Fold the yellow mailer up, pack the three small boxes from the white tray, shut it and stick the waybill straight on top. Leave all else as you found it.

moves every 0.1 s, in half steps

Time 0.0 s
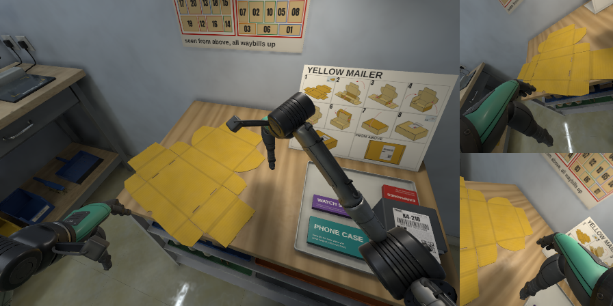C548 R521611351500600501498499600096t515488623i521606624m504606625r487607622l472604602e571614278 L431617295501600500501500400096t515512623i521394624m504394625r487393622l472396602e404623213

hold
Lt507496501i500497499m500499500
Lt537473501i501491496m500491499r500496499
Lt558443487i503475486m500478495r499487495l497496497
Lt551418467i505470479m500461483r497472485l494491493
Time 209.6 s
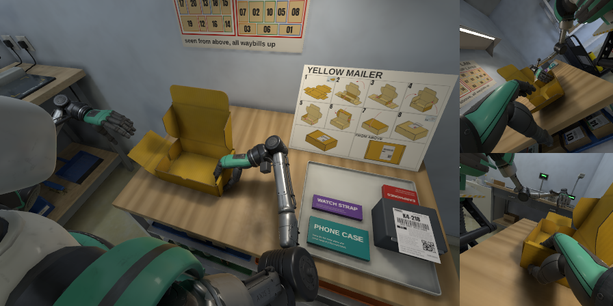C548 R484651349456585471411466531004t518533623i522554625m504551626r488549622l472574609e523627277 L392630390551584483420554528096t515510623i521396624m504395626r488394622l472396603e335623331

L459568502494502487500t500492501i500508501r500511500l500508504e479496485
L475562501495502489500t500496500i500504500m500504500r500503499e493500493
L499556498497502492500t500497500i500504500m500504500r500504500l500503502e507510496
L520548495t500496500i500504500m500504500r500504500l500504502
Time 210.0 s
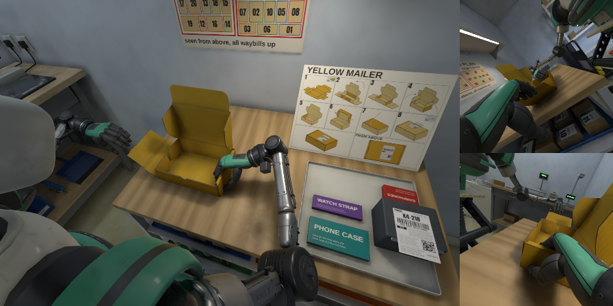C548 R484651349457585471411466531004t518533623i522554625m504551626r488549622l472574609e523627277 L386642389558579480426562527081t515501625i521406626m504404626r488404622l472404607e333624328

L548530487t500496500i500503500r500505500
L570508480i500504500m500505500r500504500
L573484478t500497500r500503500l500502501
L564468479i500501500m500500499
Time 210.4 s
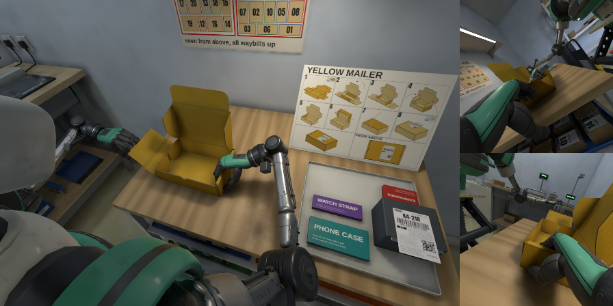C548 R484651349457585471411466531004t518533623i522554625m504551626r488549622l472574609e523627277 L398645385558579480426561527071t515497625i521411626m504411626r488410622l472408608e336628325

L557456481t500491500i500504500m500501499
L555454482t500487500i500506500m500503500r500503500l501502501
L553464483t501482499i500510500m500505500
L554476485t501483498i500510500m500507500
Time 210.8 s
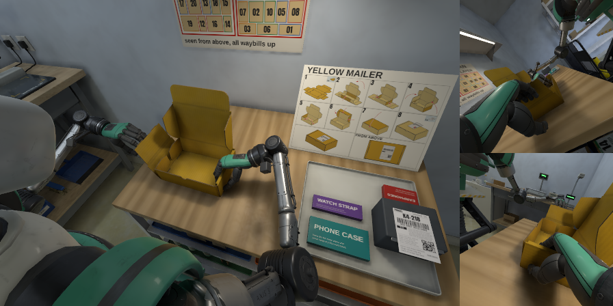C548 R484651349456585471412465531004t518533623i522554625m504551626r488549622l472574609e523627277 L410636380558579480426561527054t515484625i521417626m504414625r488412622l473410609e338629325

L553486486t500508500i500497500m500499500
L552490484t499511501i500496500m500501501r500503500l500503500
L553496483t499513501i500494500m500498501r500502500l499500500
L553502483m500499500l499500500e512508500
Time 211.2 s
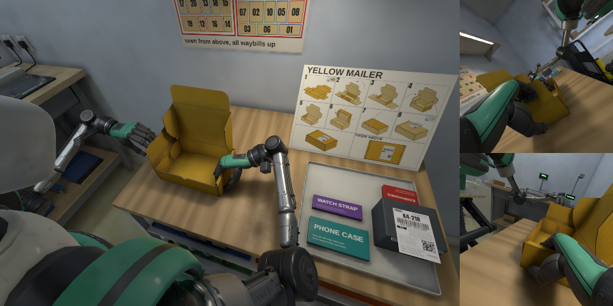C548 R484651349456585471412465531004t518533623i522554625m504551626r488549622l472574609e523627277 L420633376558579480426561527058t515489625i521416626m504417626r488415622l473413609e341631325

L551508487l500501500
L548512487t500499500i500501500m500501500r500502500
L546528488t500496500i500501500m500502500l500503500
L539542490t501490499i500502500m500503500r500505500l500504500
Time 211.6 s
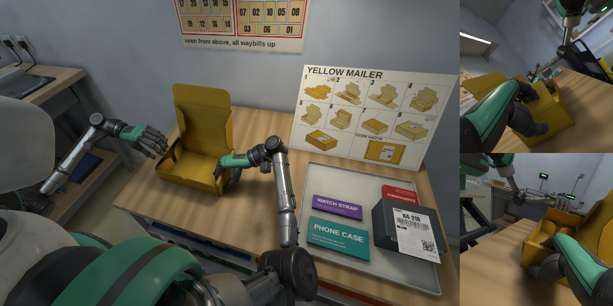C548 R483651349457585471411466531004t518533623i522554625m504550626r488549622l472574609e523627277 L429635373558579480426562527055t515489625i521421625m504418625r488416622l473414609e344633325

L527546498t501484498i500505499m500505499
L514542503499498498500t501480497i500509499m500507499
L507536507t499505500i500498500m500501500
L504530507t499504501i500498501m500498501r500503500l500501500
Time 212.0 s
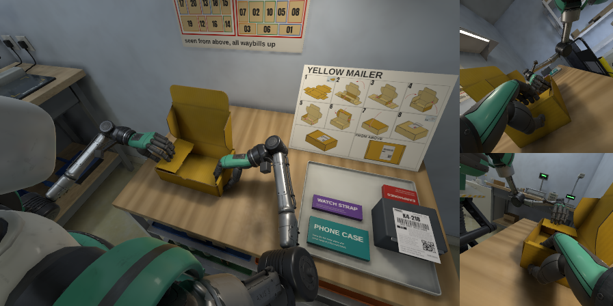C548 R484651349457585471411466531004t518533623i522554625m504551626r488549622l472574609e523627277 L433642372560577479427563526036t516473623i521424625m504422625r488420622l472418609e346636323

L504526502501500506500t499502501i499502500m500501500r500508500l500507500
L505522497504500514500t500493499i499507500l500508500
L504518495504500518500r500501500
L504514495504498518500m500502500r500502500
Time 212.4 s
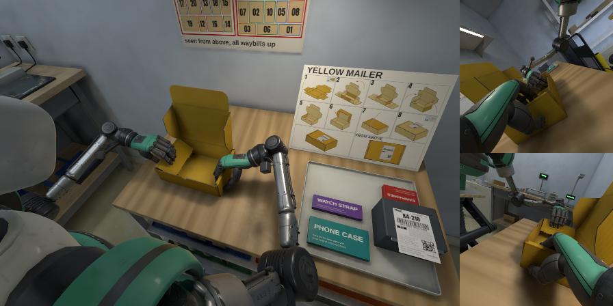C548 R484651349456585471411466531004t518533623i522554625m504551626r488549622l472574609e523627277 L434645371555582481423558528037t514475623i520424625m504423625r488425622l472425609e346635323

L502512496504500518500t501497500
L502514499504500518500t502498500
L503514501504500518500t502497500i500504499m500502500l500501500
L501514502504500518500t502497500r500502499
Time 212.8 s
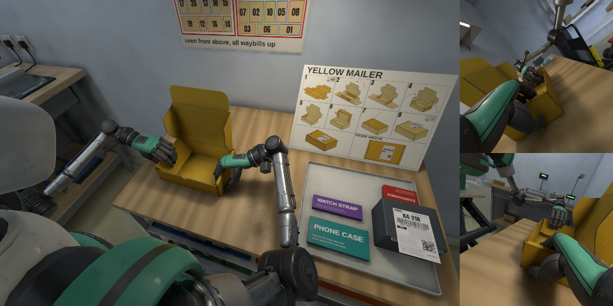C548 R484651349457585471411466531004t518533623i522554625m504551626r488549622l472574609e523627277 L434647371544588485417547530035t515474623i520425625m504424625r488425622l472426609e344633325

L501510502503500512500t502496500i500504500r500503499
Lt501495499i500504500m500502500l500501500
L499506503t501494499i500505500m500502500l500502500
Lt501492498i500506499m500503499
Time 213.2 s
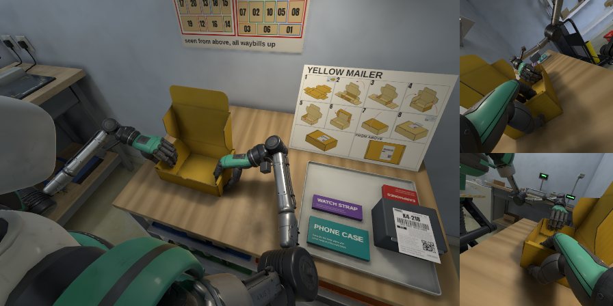C548 R484651349457585471411466531004t518533623i522554625m504551626r488549622l472574609e523627277 L433648371540591487415542530032t515472623i520427625m504425625r488427621l472427609e344633326

Lt501491498i500507499
L502506503500500504500t501490498m500503500r500502500l500501500
L502510503502500511500t502490498i500506499r500502500
L504512502505500516500t502488497i500507499m500503500l500501500
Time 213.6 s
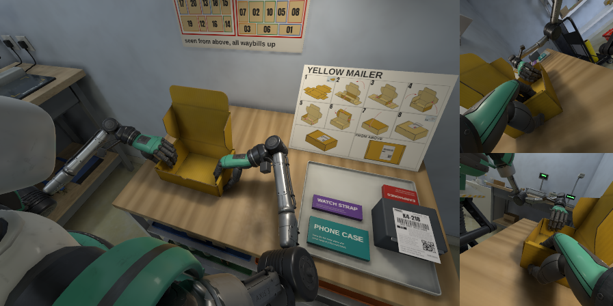C548 R484651349457585471411466531004t518533623i522554625m504551626r488549622l472574609e523627277 L433648371537592487413539531026t515470623i521430625m504428625r488428621l472429610e344632327

L503514501504500518500t501487497i500508499m500503500l500502500
L503514501505498520500t501487496i500508498m500503499r500501500
L503514501506498525500t501488496i500508498m500503499r500502500l500502500
L503516501506500529500t502489497i500508498m500503499l500502500
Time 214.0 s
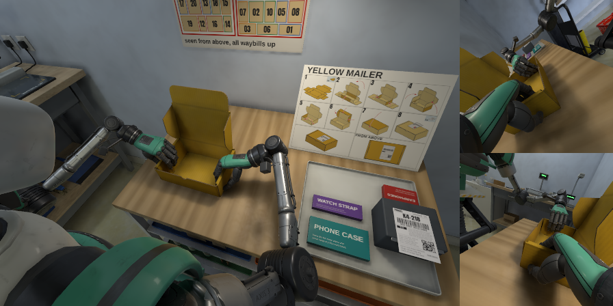C548 R484651349457585471411466531004t518533623i522554625m504551626r488549622l472574609e523627277 L433649371524597492408525532019t515465622i521433624m504431624r488430621l472431610e344630330

L500518500506500532500
L497520499506498532500r500502500
L497522499504498533500
L494522499504498528500i500509498
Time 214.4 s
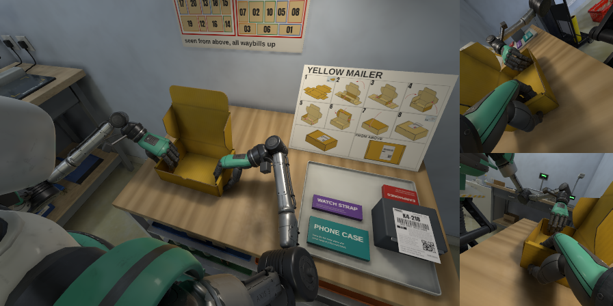C548 R484651349457585471411466531004t518533623i522554625m504551626r488549622l472574609e523627277 L433650371504600497405504532019t515465622i521432624m504431624r487430621l472432610e346626335

L493522500502500518500t502489497i500508499
hold
hold
L495512503t503484494i500512497m500505499
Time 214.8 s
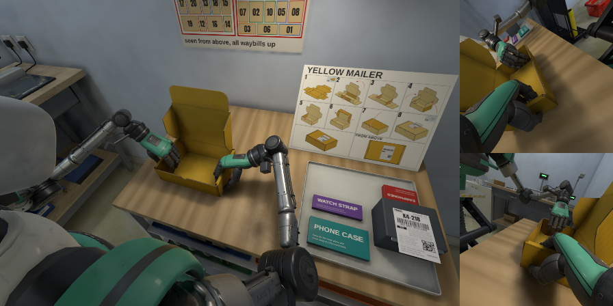C548 R484651349457585471411466531003t518534623i522554625m504551626r488549622l472574609e523627277 L433650371498600499405498532019t514465622i521431625m504430624r487430621l472432610e347626337

L499502503t504478491i500515496m500507499r500504499
L499502503t504477490i499516496m500508499l501501500
Lt504475489i499516495
Lt504474488i499517495m500508498l500502500
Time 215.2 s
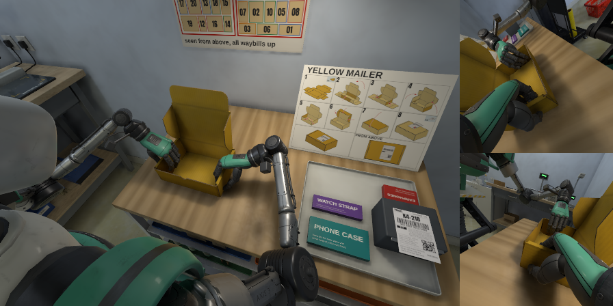C548 R484651349457585471411466531004t518533623i522554625m504551626r488549622l472574609e523627277 L432650371497600499405497532016t514464622i520433625m504432624r487432621l473433610e348626337

Lt505473488i500517495r501503500
L499502503t505473487i500517495m500508498r501503500l500502500
L499502503t505472486i500516495m500507498r500503500l500502500
L501502502498500501500t505472485i499516494m500507498r500503499l500502500
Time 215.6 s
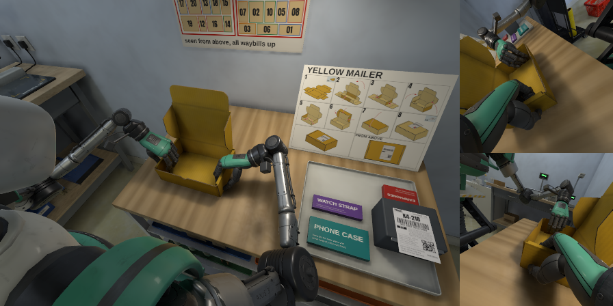C548 R484651349457585470411466531004t518533623i522554625m504551626r488549622l472574609e523627277 L431650371496600499405497532005t515458621i521440624m504438623r488435621l472435610e348625337

Lt505473486i499515495m501506499r500503499l500502500
Lt505472485i499516494m501507498r500503500l500502500
Lt505471484i500517494r500502500l500502500
L504500500497500499500t505469483i500518493m500508497r500502500l500503500
L503502501484502493500t506468482m500509497r500503499l501504499
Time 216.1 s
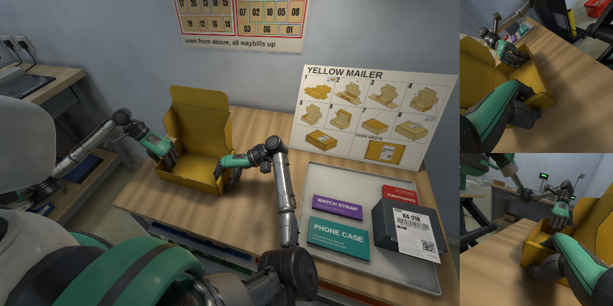C548 R484651349457585470411466531004t518533623i522554625m504551626r488549622l472574609e523627277 L431650371496600497405498532004t514458621i522440624m504439624r488437621l472438610e348625337

L500502500471504487500t506467481i499519493r500504499
L498502501464506484500t506466480i498519492l501504499
L498504501463506486500
L498504501462506484500i498520491l500502500
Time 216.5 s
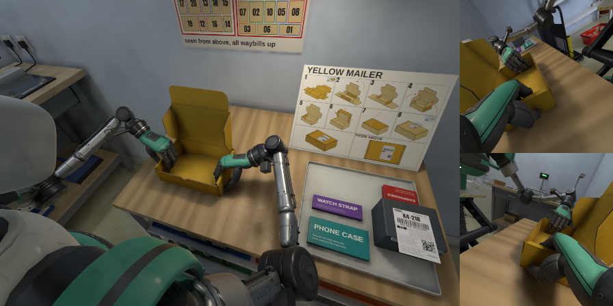C548 R484651349457585470411466531004t518533624i522554625m504551626r488549622l472574609e523627277 L431650371506596473407515534003t514457621i519440625m504439624r487439620l473438609e351626338

L500504500460504485500
L501504502460504485500
L502506503463504486500
L502512503473500491500t508466479l497503499
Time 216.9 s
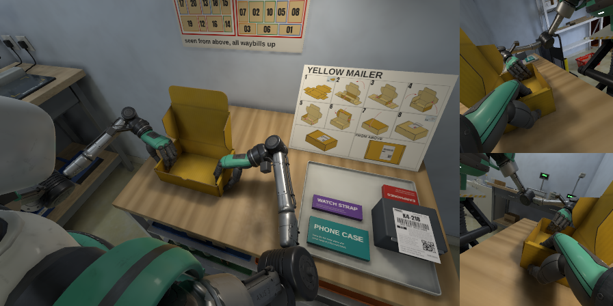C548 R484651349457585470411466531004t518533624i522553625m504551626r488549622l472574609e523626277 L431649370514587453412532534004t512459622i517441625m504441624r488441620l475437609e356627339

L501518502482496497500m500506497r500502500l495503500
L501526502
L501534502
L501544502i503520491m501506497r500502500l500505499
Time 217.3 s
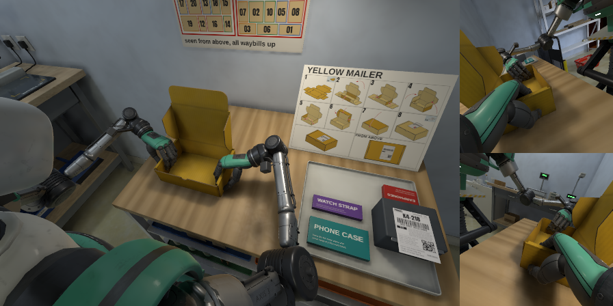C548 R484651349457585470411466531004t518533624i522553625m504551626r488549622l472574609e523626278 L431650370514587453413533536003t513459622i518440625m504441623r488442620l473436610e357627339

L501552502
R496526498 L500552500r500503499
R496528498 Ll497503500
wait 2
L497542492t501482492i497511496m500503499r500501500l499502500
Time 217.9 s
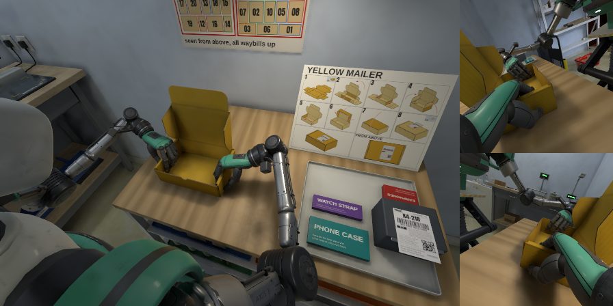C548 R484651349457585470411466531004t518533624i522553625m504551626r488549622l472574609e523626278 L431650371515588455413533536003t518458621i525440625m505441623r487443620l475436609e358627340

L498538489t500501500i500501500m500501500r501500500l500501500
L499534487480490505500i500499500m500499500r500499500l500499500
L499528487482490504500t500501500i501498500m500498500r500498500l500499500
L497516492t500498499i501497500m500496500r499497500l501498500
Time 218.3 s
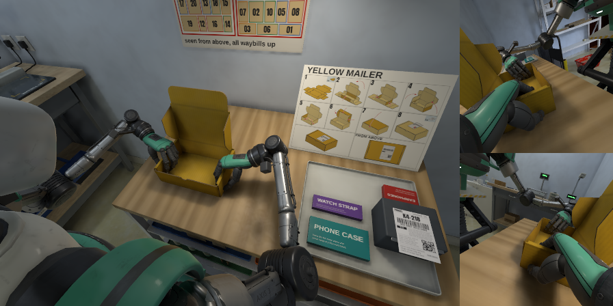C548 R484651349457585470411466530004t518533624i522554625m504551626r488549622l472574609e523627278 L432651369514587453412533534010t517465623i525439625m505441623r488442620l475434609e357628339

R496526498 L496510493487490501500t501498499i501496500m500496500r500497500l500498500
L496506493494490501500t500507500i499492500m500492501r500494500l500495500
L497502492501490502500t500509501i497494501r500493501l500494500
L496496493507490503500t499510501m500495501r500493501l499494500
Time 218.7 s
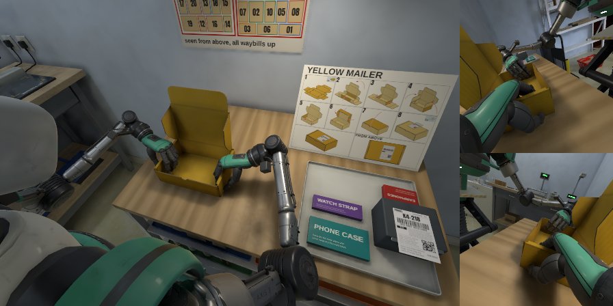C548 R484651349457585470411466530004t518533624i522553625m504550626r488549622l472574609e523627278 L432651368514587453410532531023t516471623i525432625m505433624r488435621l474429609e355629337

L497488495511492503500t499506501i497499500m499498501r500495501l499495500
L500478496516492499500t499502501l499497500
L500472496521492499500i498500500l499502500
L499464494523492500500
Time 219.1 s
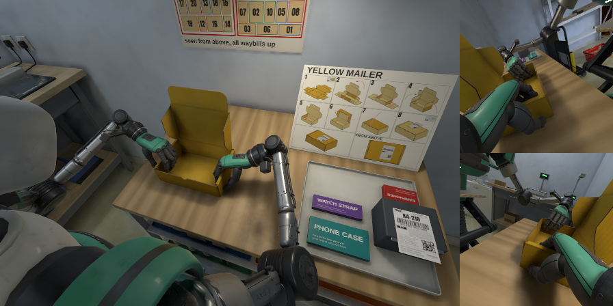C548 R483651349457585470411466531004t518533624i522553625m504551626r488549622l472574609e523627277 L431647367516592465408527530031t515476624i522431625m504431625r488431621l473425609e349629334

L495452492526492500500l500503500
L490434485528488499500l500502500
R498524497 L486418481529484498500
R498526497 L490420485520476497500
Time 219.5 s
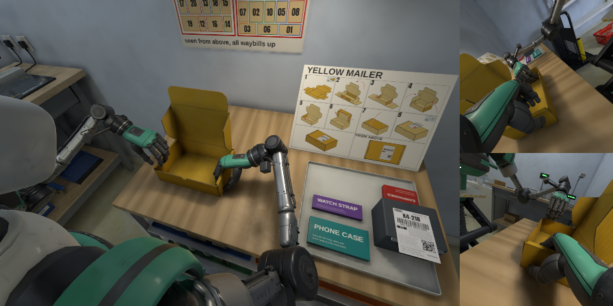C548 R483651349457585470411466531004t518533624i522554625m504551626r488549622l472574609e523627277 L429633364519597487406522527030t515476625i521431626m504431625r488431621l472428609e341626332

L500430496508468495500
L506438501502466492500
L508442502504466491500
L513446502504464491500
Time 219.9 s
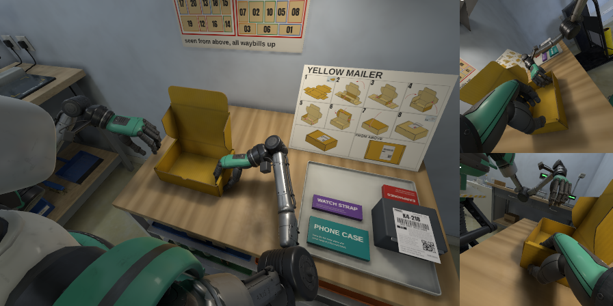C548 R484651349457585470411466531004t518533624i522554625m504551626r488549622l472574609e523627277 L429619363526597497403526505030t515476625i521431626m504431625r488431621l472428609e337624331

L515450502502464492500
L518452503502464492500
L523454502503466493500
L524456501505466492500
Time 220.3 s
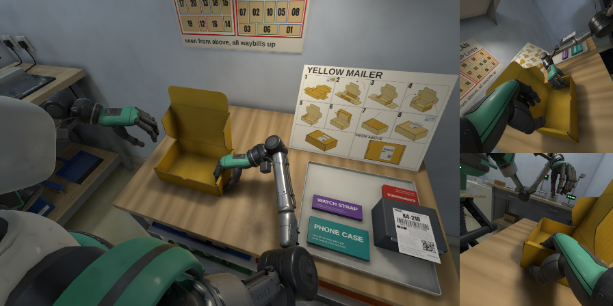C548 R484651349457585470411466531004t518533624i522554625m504551626r488549622l472574609e523627277 L433608363530595507407531481030t515476625i521431626m504431625r488431621l472428609e337623333

L524458501504466491500
L524460501504464491500
L527462502502464492500
L530464503502464492500
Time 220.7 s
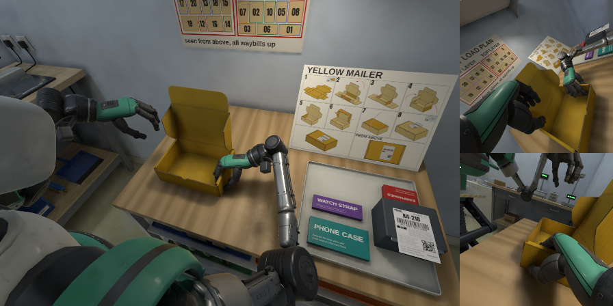C548 R483651349457585470411466531004t518533624i522554625m504551626r488549622l472574609e523627277 L438599363533593517417537459030t515476625i521431626m504431625r488431621l472428609e341621338

L531464504504466491500t500498500i500502500m500502501r500502500l500502500
L533462512504466495500t500494499i500504499m500501500
L538462523502466499500t500498500i500502500m500501500r500501500
L549462540500466500500
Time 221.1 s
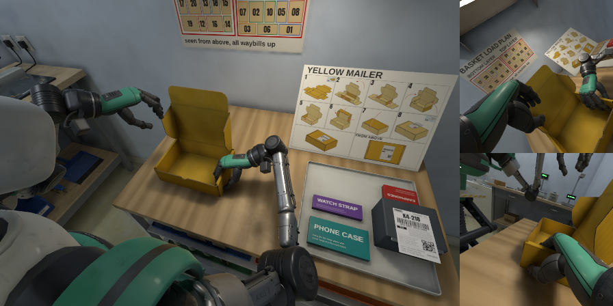C548 R483651349457585470411466531004t518533624i522554625m504551626r488549622l472574609e523627277 L445591366531591527431541441024t515472624i521434625m504432625r488432621l472430609e354617347

L555462555500466500500i500499500
L558462567502466499500
L559464572502468499500
L554470572502468499500
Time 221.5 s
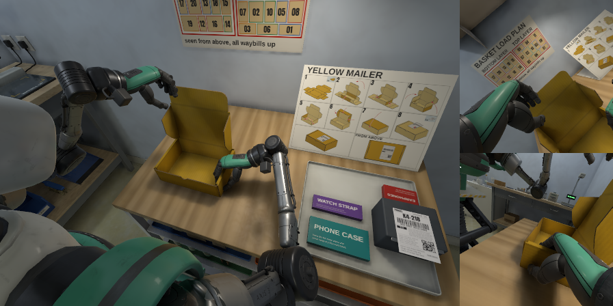C548 R483651349457585470411466531004t518533624i522554625m504551626r488549622l472574609e523627277 L456582378524591534447541426026t515474624i521433625m504432625r488432621l472430609e371607355

L549476568502466499500
L539484556502466499500
L529492543502470499500t500497500i500502500m500503500r500503500l500503500
L518504529502480499500t500495500i500504500m500505500r500505500l500505500
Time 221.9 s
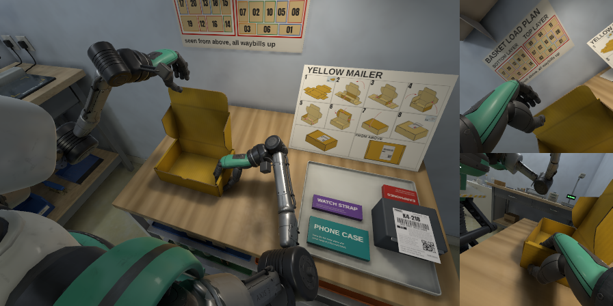C548 R484651349457585470411466531004t518533624i522554625m504551626r488549622l472574609e523627277 L464578389515591539467542416025t515473625i521433625m504433625r488432621l472431609e384599358

L508516521t500495500i500504500m500505500l500505500
L505528516t500495500i500505500m500505500r500505500l500505500
L504540514t500495499i500502500m500501500l500503500
L504550510t501484495i500508498m500504499
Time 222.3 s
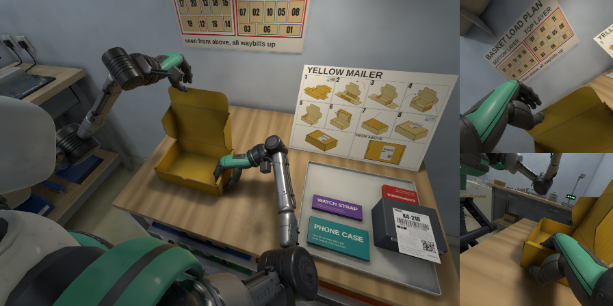C548 R483651349457585470411466531004t518533624i522554625m504551626r488549622l472574609e523627277 L465583392514590540470543415014t515467624i521438625m504439625r488439622l472437609e384602357

L503554508t500497499i500502500m500501500
L501538506t501491497i500505498m500504499
Lt499509503i500498501m500499501
Lt500509503
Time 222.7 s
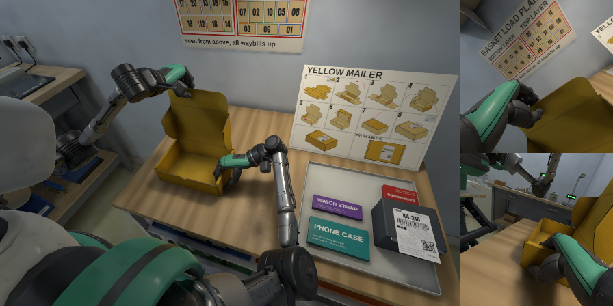C548 R483651349457585470411466531004t518533624i522554625m504551626r488549622l472574609e523627277 L465590393514590541470543415003t515460622i521442624m504441625r488439622l472437609e381606356

Lt499511503i500497501
Lt500500501i500501501m500503500r500503500
Lt500493500i500505500m500506500r500505500
Lr500505500
